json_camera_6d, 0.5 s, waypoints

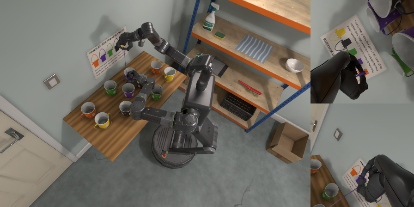R -214 -354 1148, -37 45 81, -92 -28 -27, 0, tips 18 36 106, 19 54 108, 7 45 63, -10 43 56, -22 42 51. L -239 -203 1417, -99 15 5, 11 85 -51, 1, tips 17 -35 106, 18 -57 108, 7 -43 72, -10 -40 63, -22 -39 57. Base. Camera 2143, 7 -52 -85
{"right": {"position": [-0.214, -0.354, 1.148], "rotation": [-0.103, 0.847, -0.522, -0.922, -0.278, -0.269], "gripper": 0.000, "thumb": [0.018, 0.036, 0.106], "index": [0.019, 0.054, 0.108], "middle": [0.007, 0.045, 0.063], "ring": [-0.010, 0.043, 0.056], "little": [-0.022, 0.042, 0.051]}, "left": {"position": [-0.239, -0.203, 1.417], "rotation": [0.120, 0.499, 0.858, 0.105, 0.853, -0.511], "gripper": 0.001, "thumb": [0.017, -0.035, 0.106], "index": [0.018, -0.057, 0.108], "middle": [0.007, -0.043, 0.072], "ring": [-0.010, -0.040, 0.063], "little": [-0.022, -0.039, 0.057]}, "base": [0.000, 0.000, 0.000]}

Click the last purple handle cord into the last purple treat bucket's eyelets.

{"right": {"position": [-0.214, -0.354, 1.148], "rotation": [-0.103, 0.847, -0.522, -0.922, -0.278, -0.269], "gripper": 0.000, "thumb": [0.018, 0.046, 0.102], "index": [0.022, 0.042, 0.099], "middle": [0.007, 0.045, 0.064], "ring": [-0.010, 0.043, 0.056], "little": [-0.021, 0.042, 0.052]}, "left": {"position": [-0.239, -0.203, 1.417], "rotation": [0.120, 0.499, 0.858, 0.105, 0.853, -0.511], "gripper": 0.000, "thumb": [0.019, -0.039, 0.105], "index": [0.020, -0.053, 0.107], "middle": [0.007, -0.043, 0.067], "ring": [-0.010, -0.041, 0.059], "little": [-0.021, -0.040, 0.054]}, "base": [0.000, 0.000, 0.000]}
